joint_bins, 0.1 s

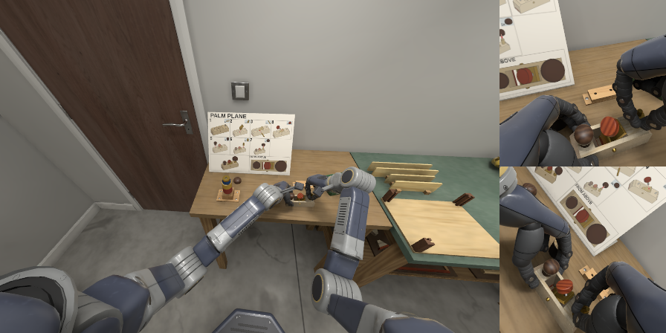R joints -5 31 19 87 13 -88 -37, 563 -200 59, 0 1 -100, 89 45 0, 1, tips 13 37 124, 22 45 122, 6 62 126, -10 40 63, -21 39 57. L joints -10 33 -34 74 6 -55 61, 562 -122 28, 5 -53 -85, -100 -8 -1, 32, tips 16 -23 124, 24 -70 125, 7 -70 125, -10 -43 56, -22 -42 51. Torso joints 619. Base. Head 6 43. Camera 115 8 625, 73 8 -68, 11 -99 0

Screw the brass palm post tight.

121 123 128 134 112 135 155 0 129 130 127 128 128 128 128 128 128 128 128 128 128 128 128 128 128 128 128 128 128 128 45 128 128 128 128 128 128 128 128 128 128 128 128 128 128 128 128 128 128 128 128 128
